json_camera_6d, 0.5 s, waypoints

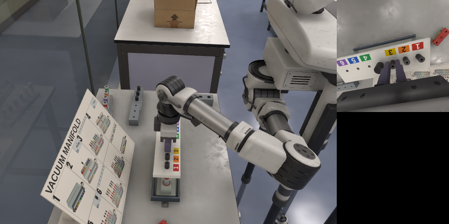R -2 111 919, -4 77 64, -3 64 -77, 14. Base. Camera 827, 3 -77 -64
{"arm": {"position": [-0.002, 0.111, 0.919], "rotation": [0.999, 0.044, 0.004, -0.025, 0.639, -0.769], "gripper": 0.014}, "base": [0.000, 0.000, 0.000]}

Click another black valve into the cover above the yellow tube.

{"arm": {"position": [-0.002, 0.123, 0.929], "rotation": [0.999, 0.044, 0.004, -0.025, 0.639, -0.769], "gripper": 0.000}, "base": [0.000, 0.000, 0.000]}
